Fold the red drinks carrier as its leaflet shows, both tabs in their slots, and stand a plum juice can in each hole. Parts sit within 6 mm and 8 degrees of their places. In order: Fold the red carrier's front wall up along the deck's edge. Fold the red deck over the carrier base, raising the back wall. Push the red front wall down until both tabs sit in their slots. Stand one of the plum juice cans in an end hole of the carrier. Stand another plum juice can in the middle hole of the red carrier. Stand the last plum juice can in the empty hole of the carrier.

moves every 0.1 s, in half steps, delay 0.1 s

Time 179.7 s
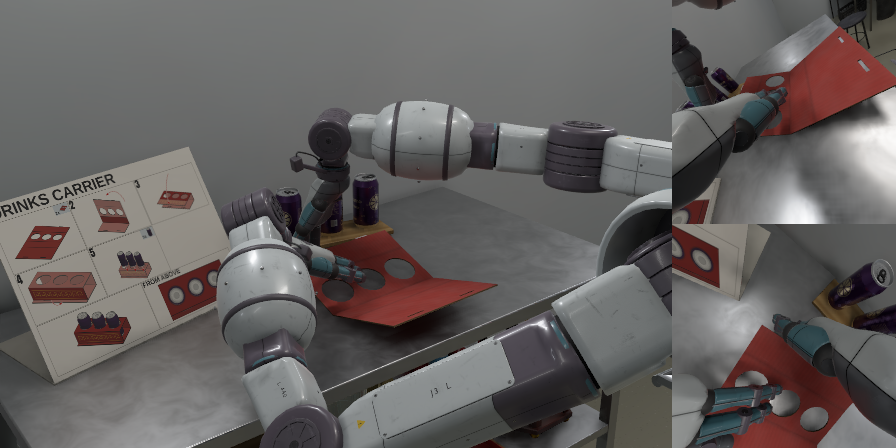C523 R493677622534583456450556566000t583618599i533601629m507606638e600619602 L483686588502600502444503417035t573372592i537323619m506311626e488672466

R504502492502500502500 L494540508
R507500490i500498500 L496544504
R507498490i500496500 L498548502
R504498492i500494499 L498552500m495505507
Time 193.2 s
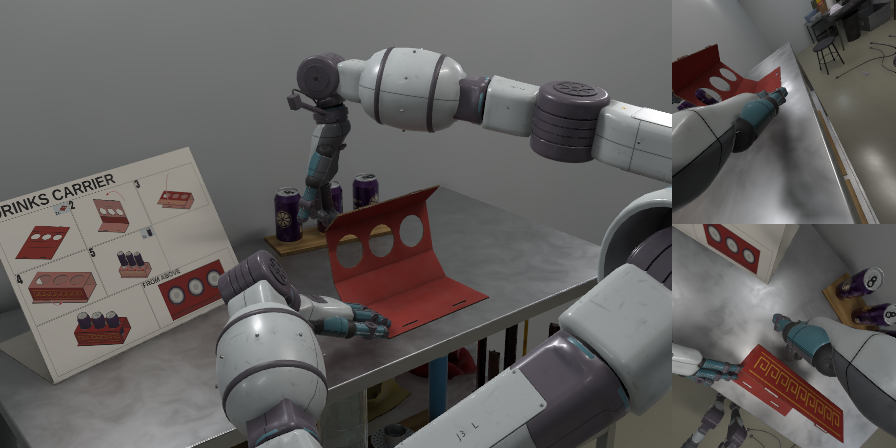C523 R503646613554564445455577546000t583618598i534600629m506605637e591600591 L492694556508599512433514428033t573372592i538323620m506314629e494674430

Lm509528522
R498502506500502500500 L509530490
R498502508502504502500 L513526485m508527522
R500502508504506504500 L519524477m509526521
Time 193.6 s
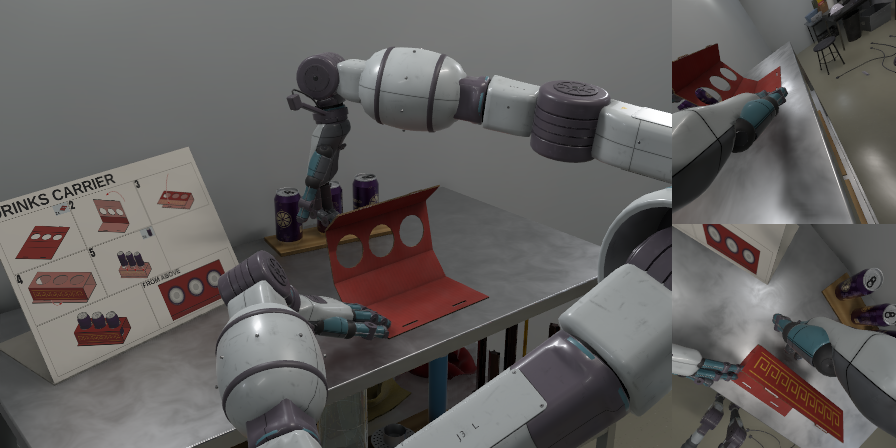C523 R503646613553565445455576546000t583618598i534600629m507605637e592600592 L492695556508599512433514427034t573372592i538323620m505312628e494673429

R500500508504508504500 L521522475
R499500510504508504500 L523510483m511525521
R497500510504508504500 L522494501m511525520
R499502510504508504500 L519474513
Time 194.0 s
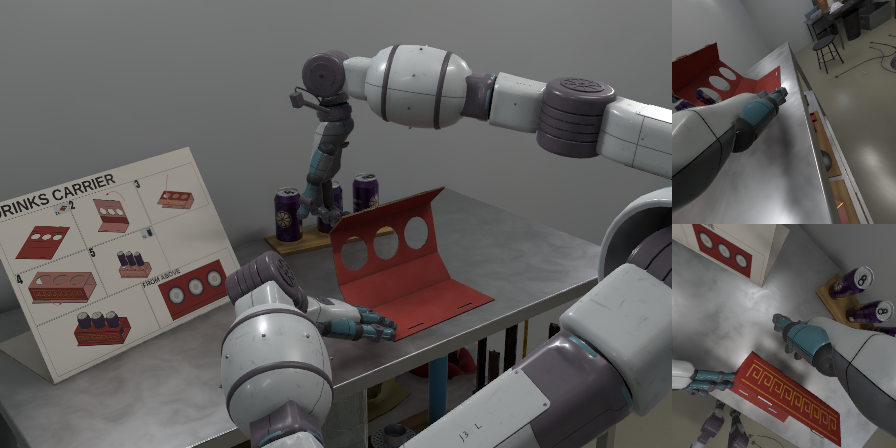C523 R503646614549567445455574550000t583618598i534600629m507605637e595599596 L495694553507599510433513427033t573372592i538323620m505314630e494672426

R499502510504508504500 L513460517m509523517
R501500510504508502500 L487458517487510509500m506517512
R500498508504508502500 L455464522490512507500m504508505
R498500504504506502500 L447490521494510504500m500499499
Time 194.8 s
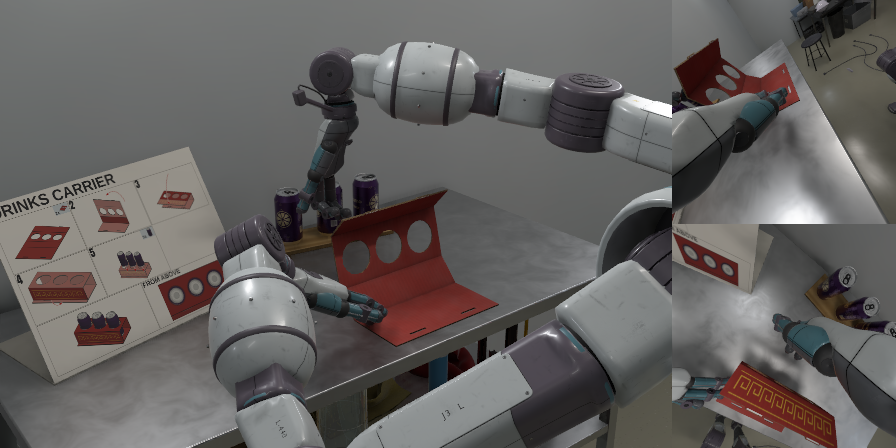C523 R502646617542571444457570557000t583618598i534600629m507605637e600599601 L488688559503600502427504432030t573372592i538323620m508320636e489669440

Lm499492491
hold
Lm500498497
hold
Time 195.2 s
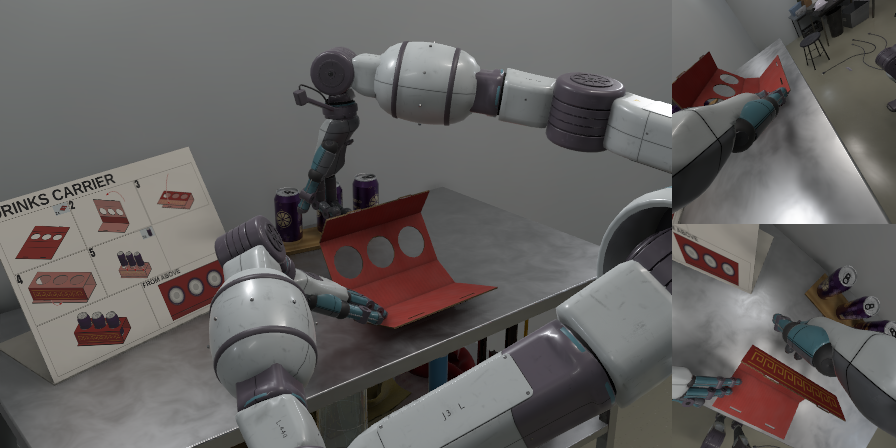C523 R502646617542571444457570557000t583618598i534600629m507605637e600599601 L489688559503600502427503432034t573372592i538323619m506311627e489669440

R502498498
hold
hold
R500500500
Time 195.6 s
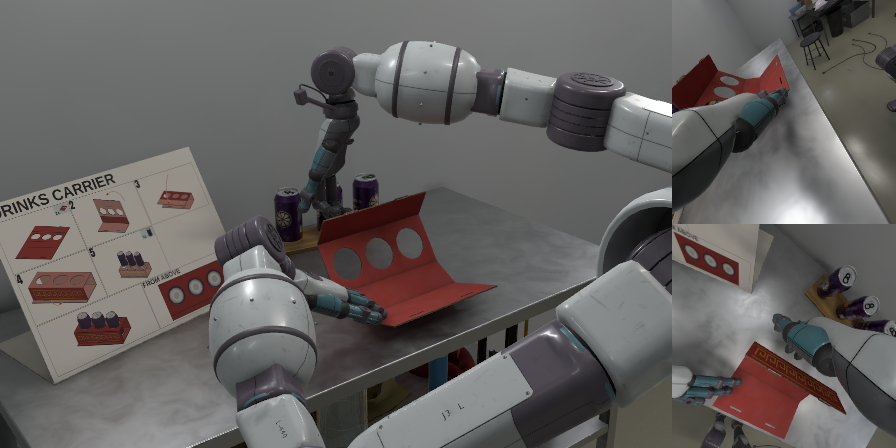C523 R503646616542571444457570557000t583618598i534600629m507605637e601598601 L488688559502600502427503432035t573372592i538323619m506310626e489669440

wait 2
L498512508
L493524514500502500500
L495534514
L498536506500502500500
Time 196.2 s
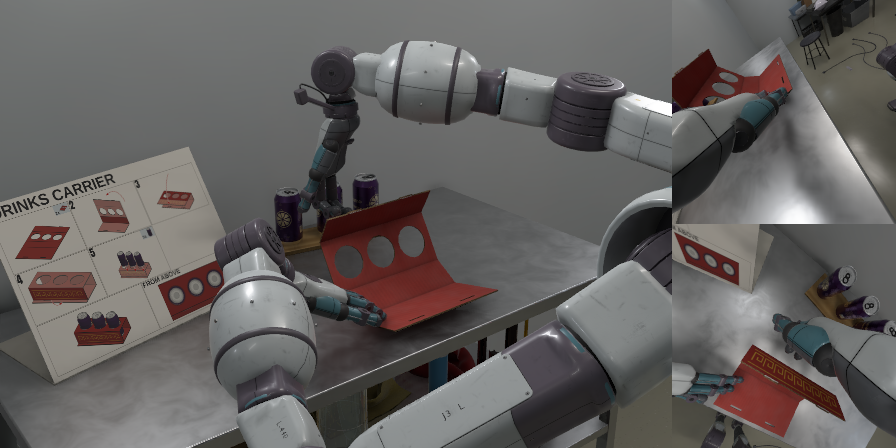C523 R503646616542571444457570557000t583618598i534600629m507605637e601598601 L488690560503600502426503432035t573372592i538323619m506310626e489670442

L500540500
L500542498
L500536500i499501502m500504505
Li500502503m500507510
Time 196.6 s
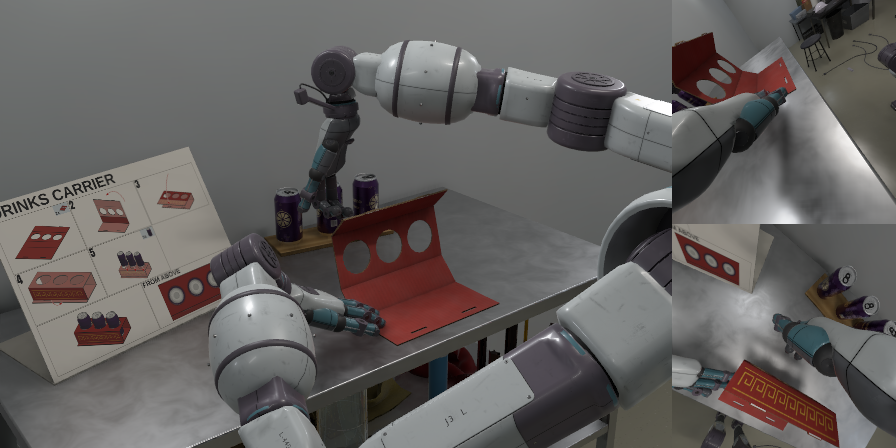C523 R503645616542572444457570557000t583618598i534600629m507605637e601598601 L487695560505600506426507433039t573372592i538320616m506305618e491673441

Li500504505m500509512
Li499506507
L504518500i499506508m499512515
Rt503497502i499501503 Li499506508m499513515
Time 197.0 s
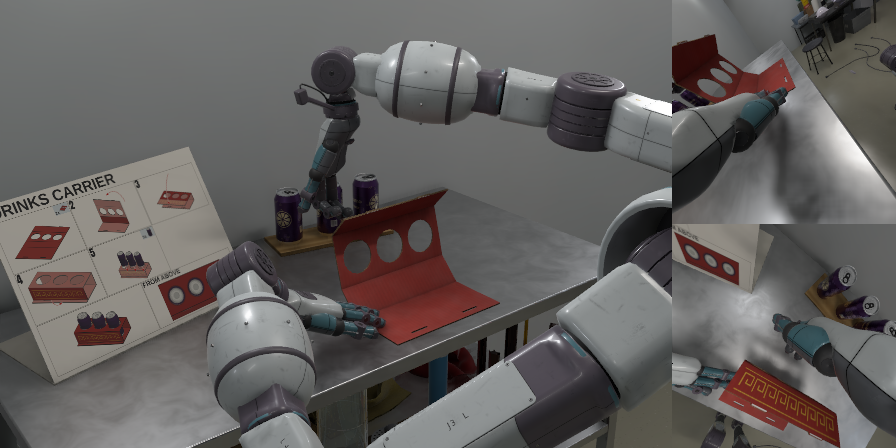C523 R503646616542572444457570557000t583618598i534600629m507605637e601598601 L487696561507599508426510433040t573372592i538320616m506304618e492674440

Rt514474518i498507514m500503504 Lm500513515
Rt507435541i498519523m500511511 Li500505505m500514516
Rt473401552i498531517m499518514 Li500505505m500514516
Rt430394537i498521509m499517511
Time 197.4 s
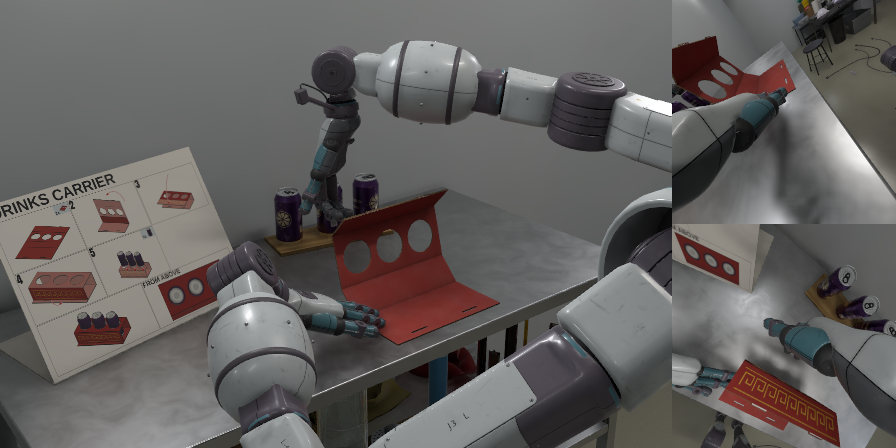C523 R503646616542572444457570557000t595594616i532610644m507609642e601598601 L488696561508599508426511433038t573372592i537321617m506305620e492674440

Rt434426516i498508502 Li500507507m500515516
Rt462464500m500508503 Li500507508m501516517
Rt488485497 Lm501517518
Rt493494498m500503501 L498522498i500507508m501517518
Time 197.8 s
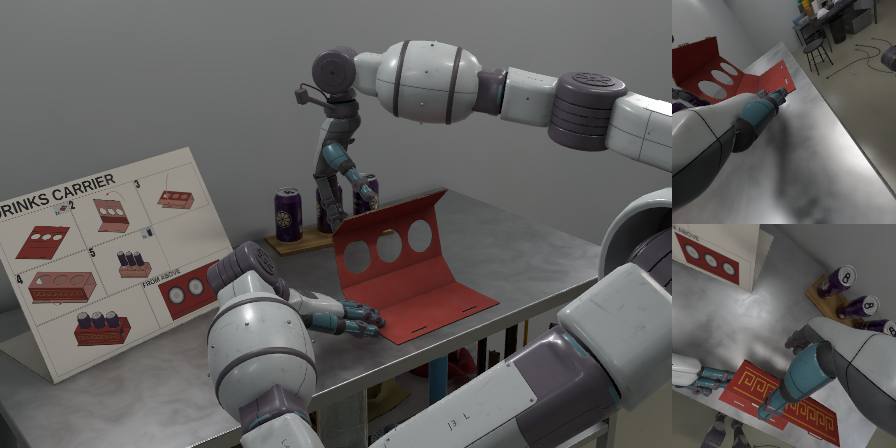C523 R503645616542572444457570557117t529492654i530630653m506627653e601598601 L488696561508599508426511433038t573372592i537322618m506306620e492674440

R502504496t493503500i500498501m500494500 Lm501518518
R517506481496502498500t495510501i500495501m500490500 Li500507508m501518519
R534508466494502496500t498513501i500492501m500488500e550500543 Lm501519519
R542508458492502496500t499512500i500490500m500489500e556506549 Li500507508m501519519
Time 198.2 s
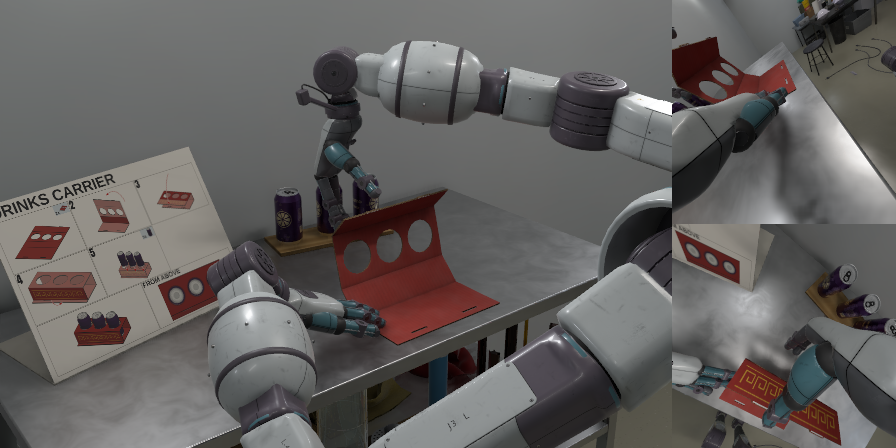C523 R505646613543570443458571556110t522494653i530626655m506623654e606599606 L488695561508599509426512433037t573372592i538322619m506307621e492674440

R544506454496502498500t500511500i500490500m500489500e560506549 Lm501520520
R545514446506502504500t500511500i500490500m500489500e571502554 Li500507507m500520520
R545512440517500513500t500511500i500490500m500489500 Lm501521521
R547512436523500517500t500511500i500489500m500501500 Lm500522521
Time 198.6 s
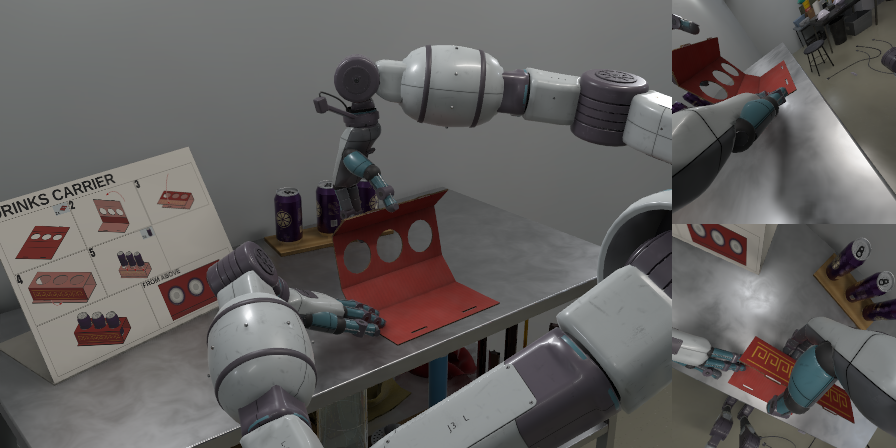C523 R513647605542571443458571557086t521506653i529614655m506611654e616599614 L488695561508599509426512433036t573372592i538323620m507308622e492675440

R543508440525500519500t500511500i500489500 Lm500523521
R537508444525500519500t500498500i500501500m500500501 Lm501523521
R537514446525500519500t501509500i500493500m500493500e559478525 Lm501523522
R537522448525500519500t503524497i500483499m500487499e549476519
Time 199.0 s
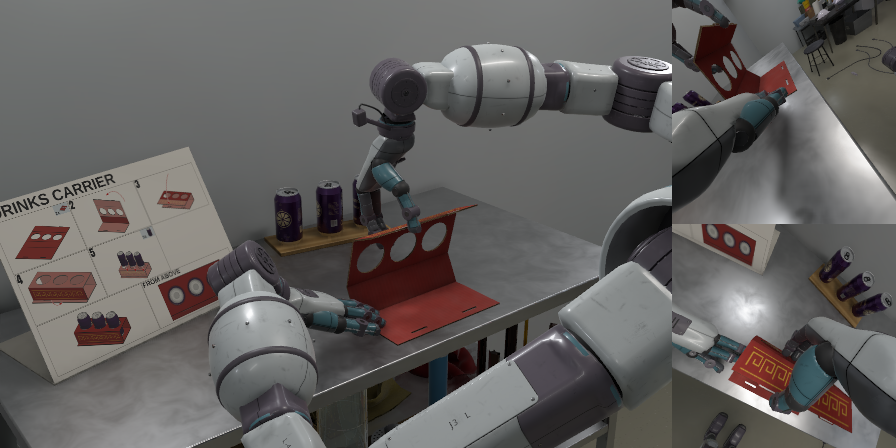C523 R522649593531585458450553569076t520513653i529608655m506611654e631596622 L488695562508599509426512433035t573372592i538324620m506309624e492674440

R535526450525500517500t504540493i500473498m500484498 Li500505506m501524522
R528532457525500517500
R522538465523500517500t504540493i500473498m500484498 Li500504505
R518544471521500515500 Lm501525522
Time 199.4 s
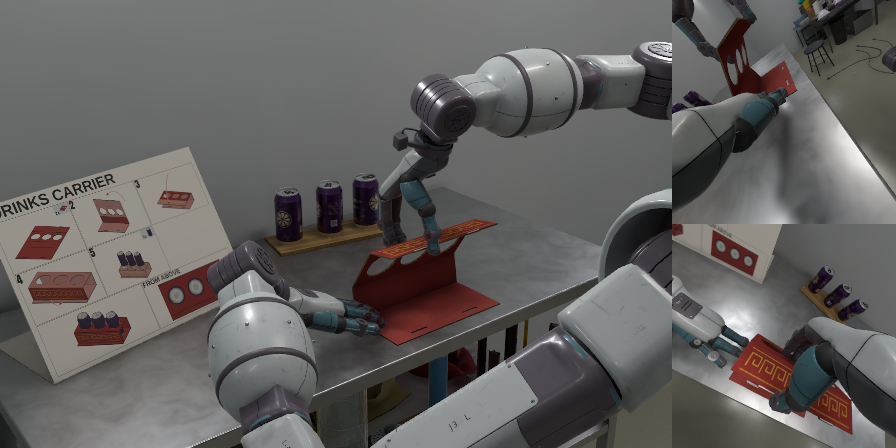C523 R529652585517596477443529577073t521513653i530607654m506607654e640591625 L488695561508599509427512433035t573372592i537324621m506309624e492675440

R515546475521500513500i500474497
R511548479521500511500 Lm501525522
R509550482521500511500e490502497 Li501504503
R507550486519500513500e488506497 Li501503503m501525522
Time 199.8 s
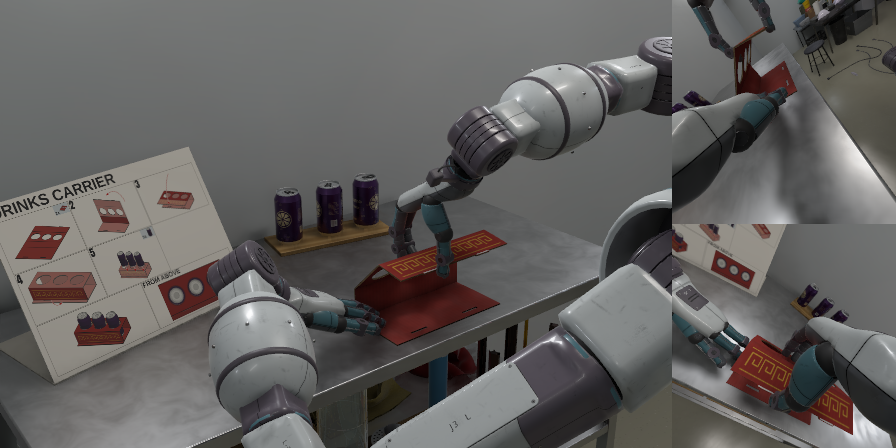C523 R532657580501600497441503580072t521513654i530606654m505606654e642590626 L488695561508599509427512433035t573372592i537324621m506309625e492675440

R505550490519500513500e484510497 Li501503502m502526522
R500548494519500511500e476514495 Li501502502m502526523
R498546498519502511500e472514493
R496544500519502511500e470516490 Le493494510
